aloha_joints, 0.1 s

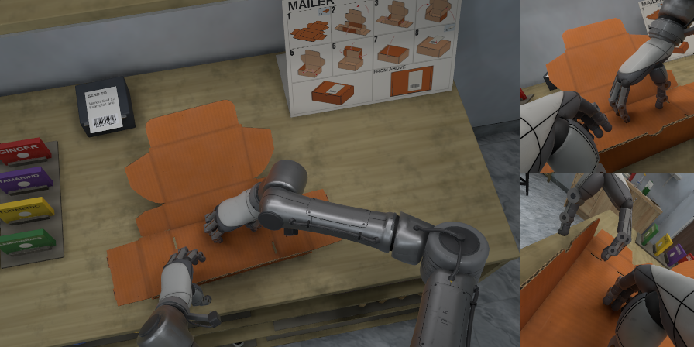R joints 51 46 -66 100 86 -50 -36, 590 -97 18, 2 1 -100, 1 100 1, 66, tips 12 10 134, 24 92 135, 6 92 135, -11 94 131. L joints 13 18 -55 122 -13 -79 76, 493 -6 51, 15 -36 -92, -99 -10 -12, 69, tips 11 -6 134, 25 -91 135, 6 -91 135, -11 -92 131. Torso joints 755. Base. Camera 162 -68 1298, 40 -8 -91, -20 -98 0
[0.232, 0.308, -0.968, 2.130, -0.233, -1.385, 1.325, 0.67, 0.011, -0.006, 0.134, 0.025, -0.091, 0.135, 0.006, -0.091, 0.135, -0.011, -0.092, 0.131, 0.899, 0.800, -1.153, 1.748, 1.499, -0.876, -0.632, 0.63, 0.012, 0.010, 0.134, 0.024, 0.092, 0.135, 0.006, 0.092, 0.135, -0.011, 0.094, 0.131, 0.755, 0.000, 0.000, 0.000]

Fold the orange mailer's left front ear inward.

[0.234, 0.308, -0.966, 2.129, -0.230, -1.387, 1.324, 0.68, 0.011, -0.007, 0.134, 0.025, -0.093, 0.135, 0.006, -0.093, 0.135, -0.011, -0.093, 0.131, 0.890, 0.793, -1.158, 1.730, 1.502, -0.873, -0.650, 0.65, 0.012, 0.010, 0.134, 0.024, 0.092, 0.135, 0.006, 0.093, 0.136, -0.011, 0.094, 0.131, 0.754, 0.000, 0.000, 0.000]
